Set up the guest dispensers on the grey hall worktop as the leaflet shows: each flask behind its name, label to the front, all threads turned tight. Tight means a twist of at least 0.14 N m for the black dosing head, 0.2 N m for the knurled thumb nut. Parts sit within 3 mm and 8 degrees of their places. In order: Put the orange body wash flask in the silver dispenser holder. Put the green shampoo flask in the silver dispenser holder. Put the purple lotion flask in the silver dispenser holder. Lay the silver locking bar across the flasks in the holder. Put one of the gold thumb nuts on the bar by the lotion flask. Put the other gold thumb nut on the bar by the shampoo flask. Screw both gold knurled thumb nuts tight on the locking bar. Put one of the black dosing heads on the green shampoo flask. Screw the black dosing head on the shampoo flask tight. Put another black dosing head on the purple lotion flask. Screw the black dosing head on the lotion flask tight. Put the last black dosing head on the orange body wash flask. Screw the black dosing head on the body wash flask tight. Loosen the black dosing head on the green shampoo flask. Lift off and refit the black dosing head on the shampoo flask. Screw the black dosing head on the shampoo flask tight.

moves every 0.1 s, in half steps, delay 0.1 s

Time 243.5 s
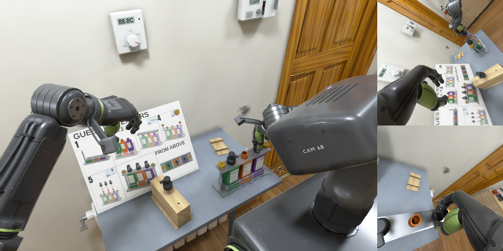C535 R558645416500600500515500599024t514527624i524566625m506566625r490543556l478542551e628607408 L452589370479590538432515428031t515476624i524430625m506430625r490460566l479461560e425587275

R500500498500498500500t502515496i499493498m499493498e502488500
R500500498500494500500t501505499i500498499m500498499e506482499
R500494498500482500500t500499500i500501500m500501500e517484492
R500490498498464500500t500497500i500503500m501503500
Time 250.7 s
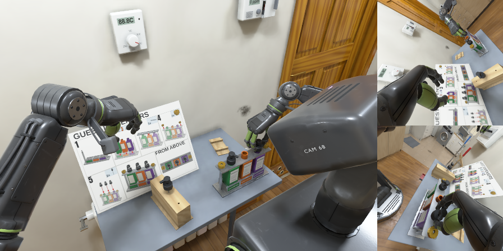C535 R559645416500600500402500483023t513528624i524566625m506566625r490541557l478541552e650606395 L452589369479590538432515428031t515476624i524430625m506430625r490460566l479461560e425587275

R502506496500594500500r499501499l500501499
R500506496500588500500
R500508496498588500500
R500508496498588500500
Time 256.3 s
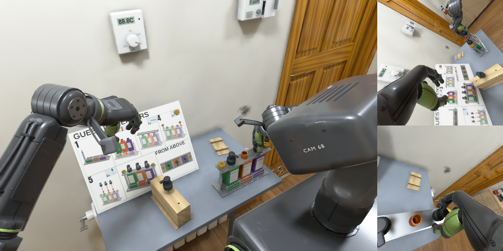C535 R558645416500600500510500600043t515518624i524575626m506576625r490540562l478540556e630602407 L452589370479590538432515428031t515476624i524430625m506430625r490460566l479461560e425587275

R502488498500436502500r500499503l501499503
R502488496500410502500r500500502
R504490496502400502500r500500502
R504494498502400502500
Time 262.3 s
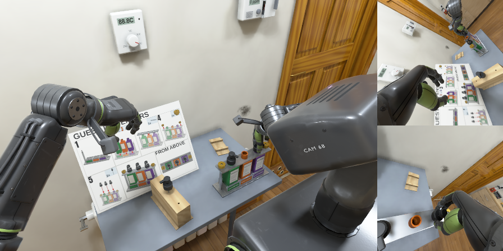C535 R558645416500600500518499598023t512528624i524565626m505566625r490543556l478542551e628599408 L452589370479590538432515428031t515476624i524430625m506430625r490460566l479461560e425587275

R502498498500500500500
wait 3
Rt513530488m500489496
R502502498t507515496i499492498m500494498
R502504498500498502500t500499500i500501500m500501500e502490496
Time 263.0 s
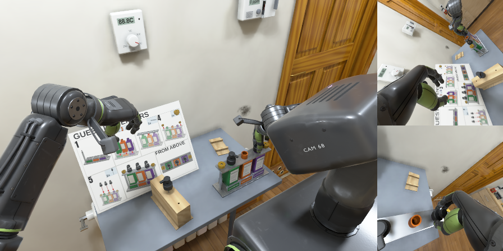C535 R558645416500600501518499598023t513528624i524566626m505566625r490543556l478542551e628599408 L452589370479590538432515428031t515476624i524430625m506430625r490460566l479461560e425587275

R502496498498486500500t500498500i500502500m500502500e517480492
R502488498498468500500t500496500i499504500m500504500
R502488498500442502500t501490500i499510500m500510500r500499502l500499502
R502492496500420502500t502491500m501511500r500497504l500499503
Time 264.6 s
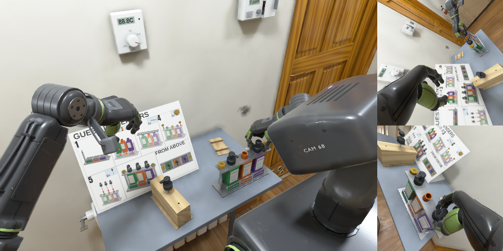C535 R558646416500600500417500556029t515525624i524568625m506569625r490540566l479539560e654603391 L452589370479590538432515428031t515476624i524430625m506430625r490460566l479461560e425587275

R502498498500550500500t503530489i498485495m499485494e480490516
R502498498500548498500t504525491i498487496m499487495r500500497l501501497
R502498500500546498500t507527491i497486496m499486495r500500497l501500497
R502498500500542498500r500500497l500500498
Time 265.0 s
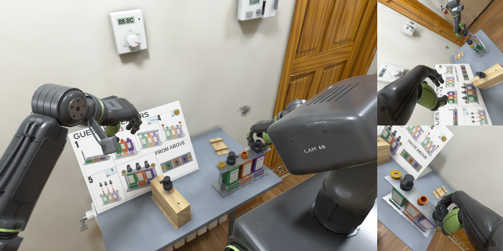C535 R558646416500600500442499581023t510529623i525566625m506568625r490540562l479540556e649602395 L452589369479590538432515428031t515476624i524430625m506430625r490460566l479461560e425587275

R502498502500526498500t510526491m500485494r500500497l500500498
R504498502t512526491m499484494r500500497l500500498
R506496503498504498500t514527491l500501498
hold
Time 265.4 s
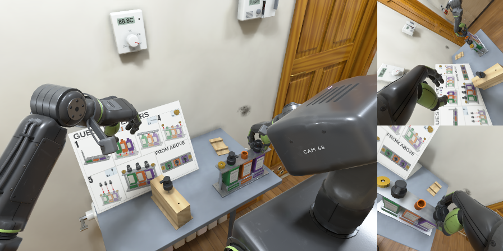C535 R558646416499600501454498589022t508530623i525565625m506569625r490540559l479539553e647601397 L452589369479590538432515428031t515476624i524430625m506430625r490460566l479461560e425587275

R502498498500500500500t515527490r500501498l500501499
hold
Rt516527490m500484493l500501499
R502498500t516527490i497486495r499501499
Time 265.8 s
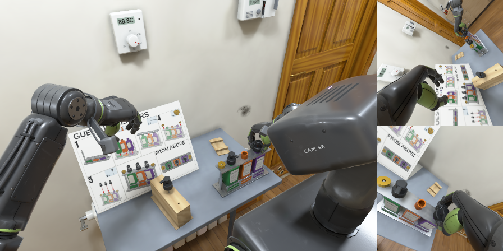C535 R558646416498600502453497588022t509530623i525565625m506569625r490541557l479541552e648602396 L452589370479590538432515428031t515476624i524430625m506430625r490460566l479461560e425587275

Rt514523492i497488496m499486494
R504498500t506510498i498495499m499494498r500501500
R504496502496502496500t499500500i500501500m499501500r501499500
R504494502t500497500i500503500m500503500
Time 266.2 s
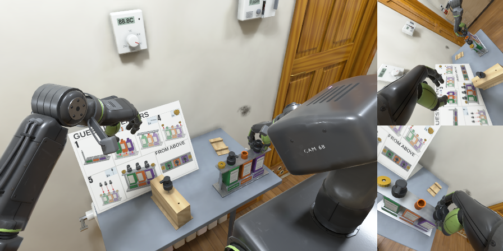C535 R558646416499600501453499588025t509528623i525566625m506570625r490542556l478541551e648602396 L452589369479590538432515428031t515476624i524430625m506430625r490460566l479461560e425587275

R504492502t500496500i500504500m500504500
R504490500498500498500t503485500i500515500m500513500r500499502l500500502
R502488498t505479500i499519499m500514500r499499506l500499504
R500488498500496500500t505484501i499513500m500510500r499500505l501497504
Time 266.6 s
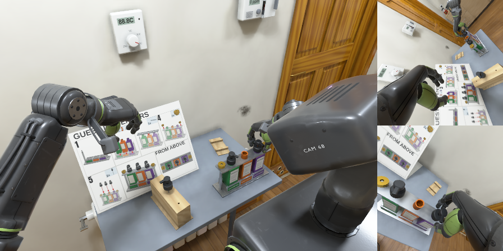C535 R559645416500600500453500588053t512514623i525581625m506582625r491540559l478541553e647601397 L452589370479590538432515428031t515476624i524430625m506430625r490460566l479461560e425587275

R500492498t503494501i499505500r500500503l501498505
R500494498500498500500r500500502l500499504
R500494498500498500500i499499500r500500502
Rr500500502l500500502
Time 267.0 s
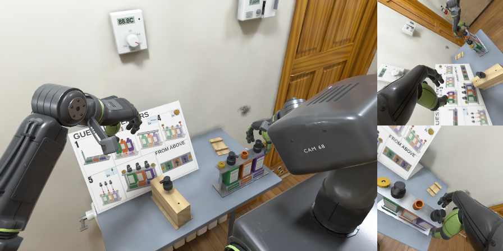C535 R558643416500600500451500587063t514508624i524586625m506585625r490540563l478539558e648601396 L452589370479590538432515428031t515476624i524430625m506430625r490460566l479461560e425587275

R502498498r500500502
Rr500500502
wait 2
R502486498
R500468498t501504500i500496500m500496500
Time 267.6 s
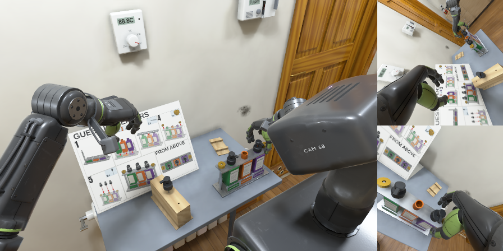C535 R558643416500600500451500587063t514508624i524585625m506585625r490540566l479539560e648600396 L452589370479590538432515428031t515476624i524430625m506430625r490460566l479461560e425587275

R491450493500498500500t501505500i500495500m500495500
R477440488500494500500t500505500i500495500m500495500
R448450475500488500500t500504500i500495500m500495500
R419470462500482500500t500504500i500497500e422466543
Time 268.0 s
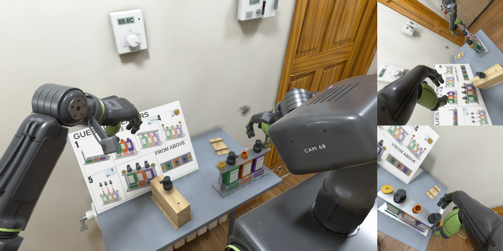C535 R555632415500600500448500586053t515513624i523580625m506580625r490540566l479539560e641596400 L452589370479590538432515428031t515476624i524430625m506430625r490460566l479461560e425587275

R404486455500478500500t500506500i500497500
R400494452500474500500t500501500i500499500
R400500452500472500500t500501500
R402502453500470500500t500499500
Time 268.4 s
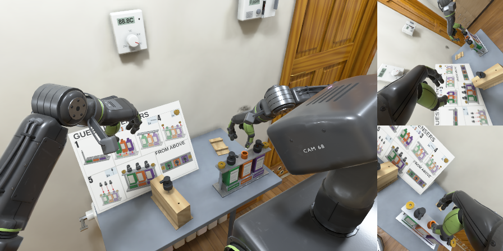C535 R533630405501600500434501575046t515517624i523577625m506577625r490540566l479539560e620591409 L452589370479590538432514428031t515476624i524430625m506430625r490460566l479461560e425587275

R402502453500468502500
R404504453500468502500e407494511
R404504455502470502500e407494505
R402504455502470502500e404500499
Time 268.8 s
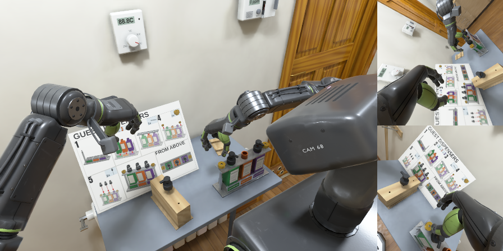C535 R511631395501600500418501557046t515516624i523577625m506577625r490540566l479539560e598590412 L452589370479590538432515428031t515476624i524430625m506430625r490460566l479461560e425587275

R402504455500472502500e404504493
R404504455500474502500e407506487
R410502457500478502500e411504482
R419500462500482502500
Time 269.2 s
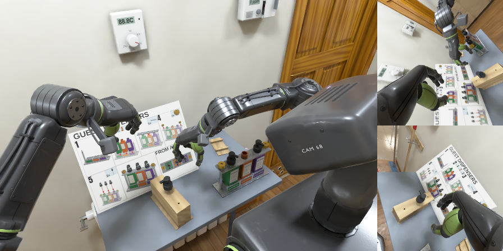C535 R488632385501600500408501539046t515516624i523577625m506577625r490540566l479539560e577590410 L452590369479590538432515428031t515476624i524430625m506430625r490460566l479461560e425587275

R440498472500488502500
R461498482500494502500
R483498492
hold
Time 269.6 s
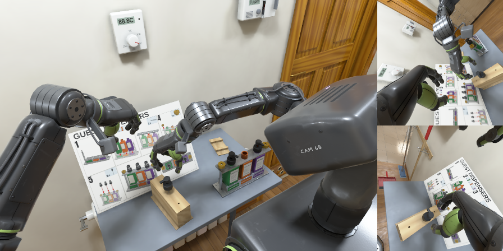C535 R476633380501600500405501531046t515516624i523577625m506577625r490540566l479539560e568591406 L452589369479590538432515428031t515476624i524430625m506430625r490460566l479461560e425587275

R504498500500500502500
hold
hold
hold
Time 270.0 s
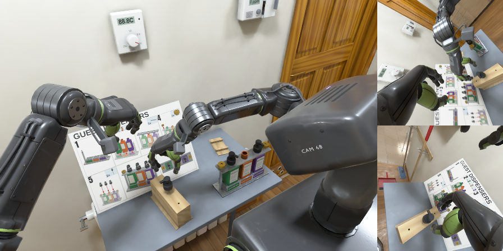C535 R476633380500600500405500531046t515516624i523577625m506577625r490540566l479539560e568591407 L452589370479590538432515428031t515476624i524430625m506430625r490460566l479461560e425587275

R502512498
R500528496500502500500
R502538496
R502542496
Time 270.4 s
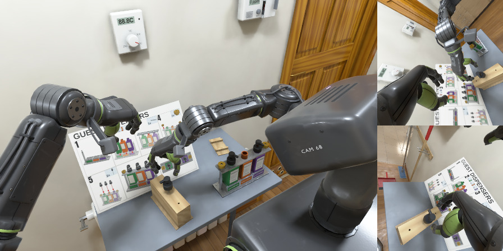C535 R475637379500600500405501532046t515516624i523577625m506577625r490540566l479539560e567594407 L452589369479590538432515428031t515476624i524430625m506430625r490460566l479461560e425587275

R502544498
R502544498t500501500e498522502
R504538498t500506500i500498500m500497500e496516500
R504530498t500503500
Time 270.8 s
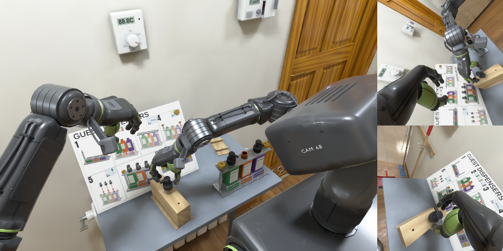C535 R475647379501600500405501532045t515517624i523577625m506577625r490540566l479539560e567599407 L452589370479590538432515428031t515476624i524430625m506430625r490460566l479461560e425587275

R504516500t500507499i500496500m500496499l500500499
Rt500499500i500499500m501500500l501500500
hold
Rt500504500i500495500m500495500
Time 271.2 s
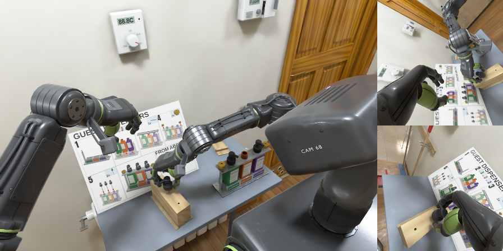C535 R476650379500600500405500532039t515520624i523574625m507575625r490540566l479539559e567600407 L452589369479590538432515428031t515476624i524430625m506430625r490460566l479461560e425587275

Rt500511500i500488500m500488500
Rt500511500i500488500m500488500
Rt500501500i500500499m500501500
R502498498t501508497i499499498m500500498r500501499l500501499
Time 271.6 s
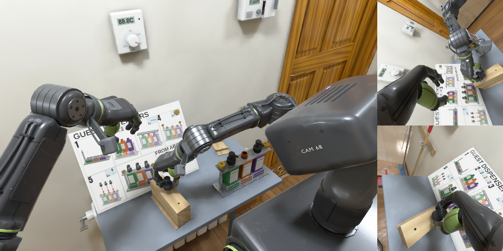C535 R475650379500600500405500532027t515525625i524567626m507567626r490540566l479539559e567600407 L452589370479590538432515428031t515476624i524430625m506430625r490460566l479461560e425587275

Rt502516495i499495498m499496497r500500497l500500497
Rt502518494i499491498m499493497
Rt502516495r500500497l501500497
Rt502517495i499489497m500491497r500500497
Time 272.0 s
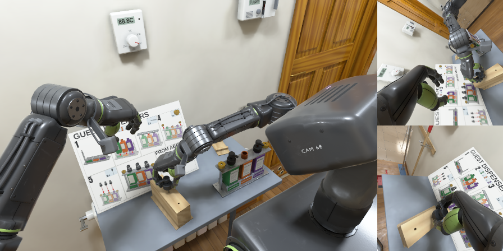C535 R476650379500600500405501532025t515528623i524568625m506567624r490540563l479539556e567600407 L452589370479590538432515428031t515476624i524430625m506430625r490460566l479461560e425587275

Rr500500497l501501498
Rr500500497l500500498
R502494498
R504478498t501517495m500492498r500501497l500500498
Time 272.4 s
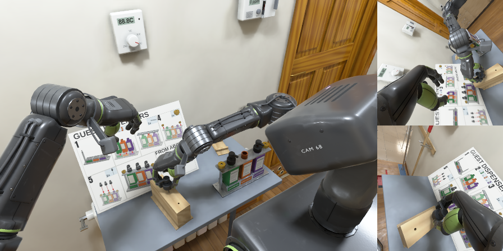C535 R475650379500600500405501532024t515528624i524567625m506567624r491540559l479539554e567600407 L452589370479590538432515428031t515476624i524430625m506430625r490460566l479461560e425587275

R504458498
R502436498
R502418500r499501499l500501499
R506412501
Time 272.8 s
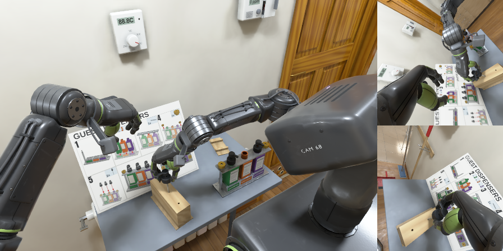C535 R475637379500600500405500532024t515528624i524567625m506567625r490541557l479540552e567593407 L452589369479590538432515428031t515476624i524430625m506430625r490460566l479461560e425587275

R512412503500496500500e511452495
R531412511500488500500m500492497r500502499l500501499
R554412521500478500500
R576422529500470502500
